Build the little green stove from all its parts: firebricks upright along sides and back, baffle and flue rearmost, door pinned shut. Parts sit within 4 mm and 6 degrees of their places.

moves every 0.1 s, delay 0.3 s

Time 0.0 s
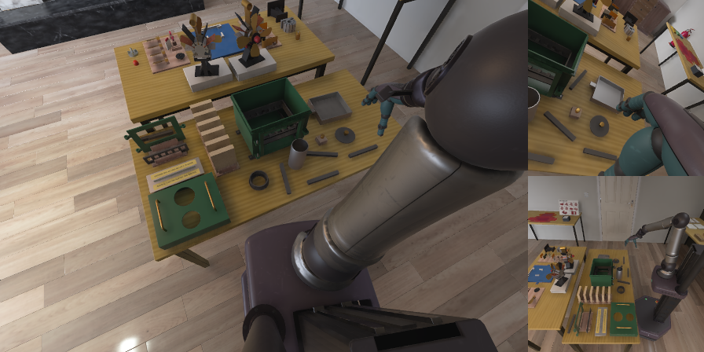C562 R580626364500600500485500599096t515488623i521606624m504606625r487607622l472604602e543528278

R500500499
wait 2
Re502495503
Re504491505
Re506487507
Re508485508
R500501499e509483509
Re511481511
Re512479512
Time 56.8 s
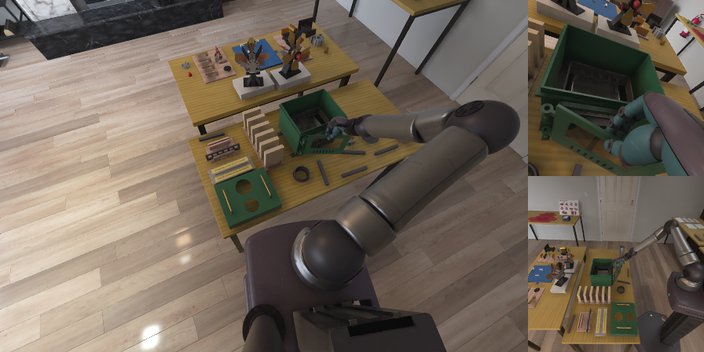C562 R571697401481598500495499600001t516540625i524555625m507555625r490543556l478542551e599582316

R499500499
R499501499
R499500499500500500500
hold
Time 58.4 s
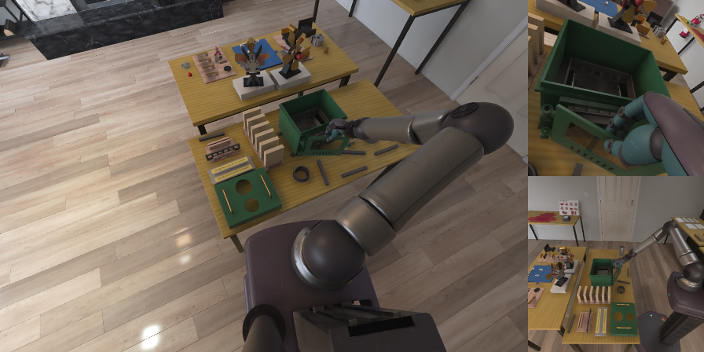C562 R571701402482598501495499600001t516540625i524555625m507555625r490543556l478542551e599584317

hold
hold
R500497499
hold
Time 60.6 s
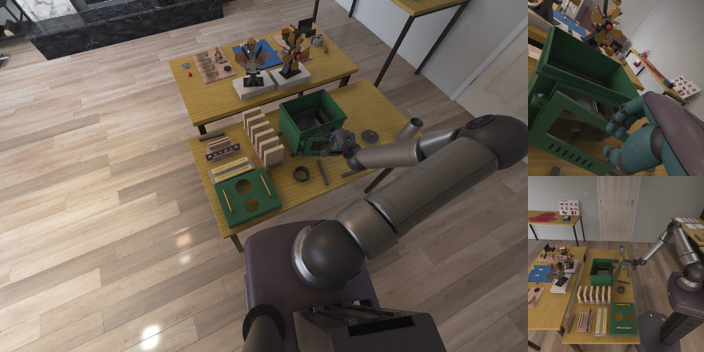C562 R576700391500592539504461592016t515531625i524563625m506562626r490541564l478539559e606590310

R499529499501499500500
R501524503501496500500
R502518506500493500500
R504510510500490500500
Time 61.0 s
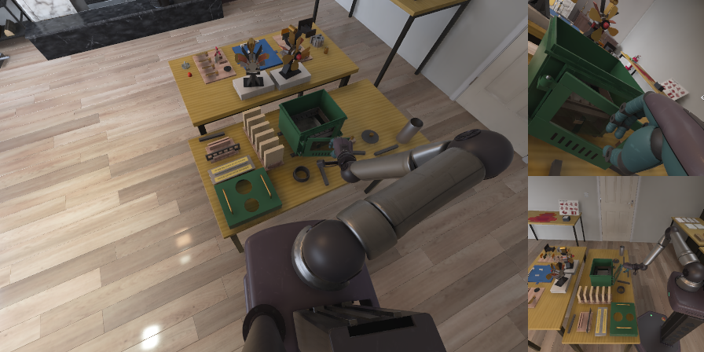C562 R576709390503591542504458591016t515531625i524563625m506562626r490540566l479539560e608600312

R504505512500488500500
R504501514500487500500
R504500515500486500500
R503499515500486500500
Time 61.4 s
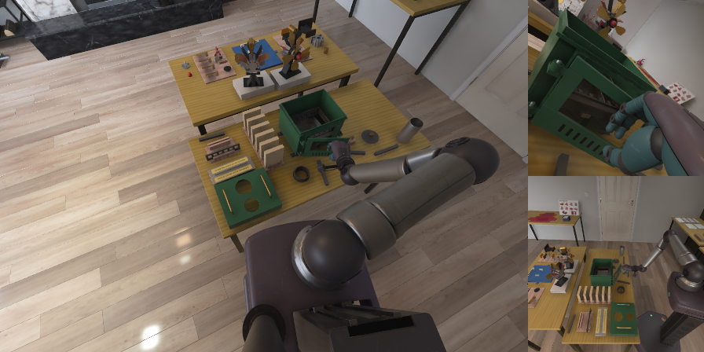C562 R576715392500591542499458591016t515531625i524563625m506562626r490540566l479539560e609604312

R502499515500486500500
R502499515500486500500e506515491
R502499515500487500500
R501498513500488500500
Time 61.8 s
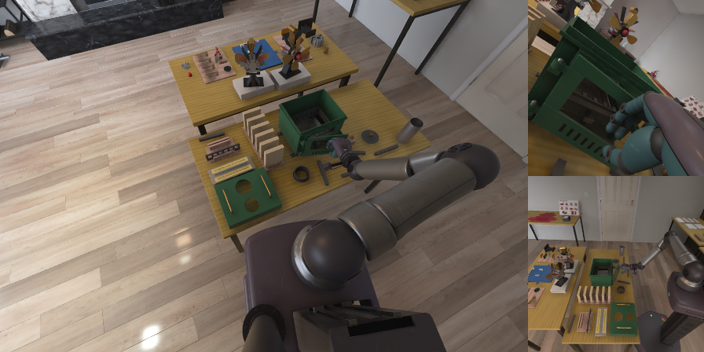C562 R577716397494591542486458590016t515531625i524563625m506562626r490540566l479539560e610606309

R501497512500489500500
R500496510500490500500
R499496508500491500500e492495514
R499496507500492500500e492494513
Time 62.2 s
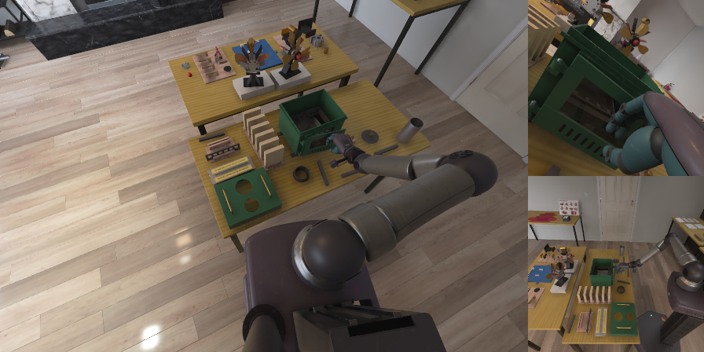C562 R578715402488591540474458587016t515531625i524563625m506562626r490540566l479539560e612610308

R499496507500493500500m500501500
R499497505
hold
hold
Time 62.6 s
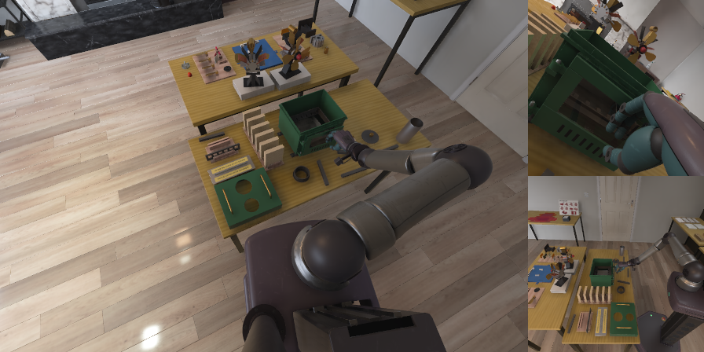C562 R578715405484591539465458584016t515531625i524563625m506562625r490540566l479539560e609609312

hold
hold
R506497492
R514494485
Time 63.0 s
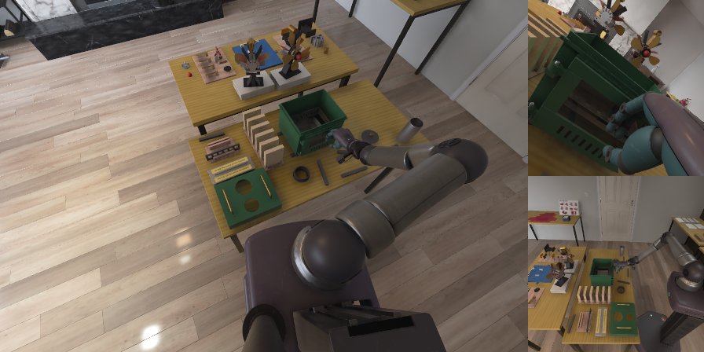C562 R577714406482591538462458582016t515531625i524563625m506562625r490540566l479539560e608608314

R523489477
R526484473
R522471477e505470481
R515457483
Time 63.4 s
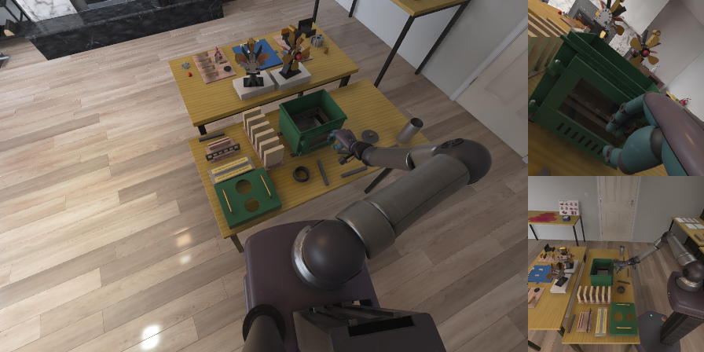C562 R581713403482591538462458582016t515531625i524563625m506563626r490540566l479539560e609605312

R508444491
R503439495
R500445498e488453490
R499457499
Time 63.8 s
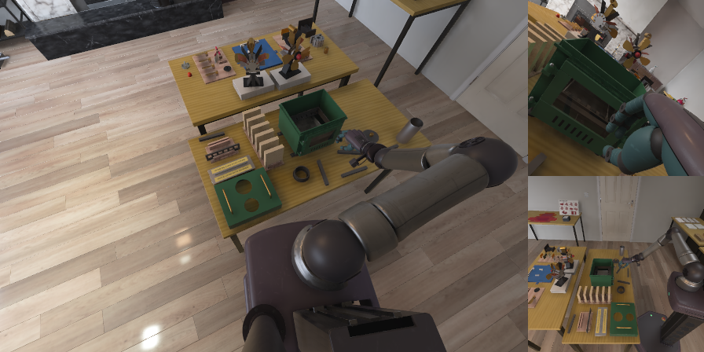C562 R587704398482591538462458582016t515531625i524563625m506563626r490540566l479539560e610598308

R499473499
hold
hold
hold
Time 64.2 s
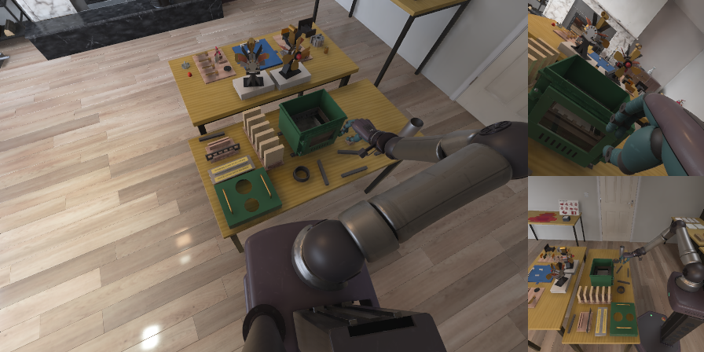C562 R587688397482591538462458582016t515531625i524563625m506563626r490540566l479539560e607583304

hold
B501499500
B505496500
B513491500
B524485500
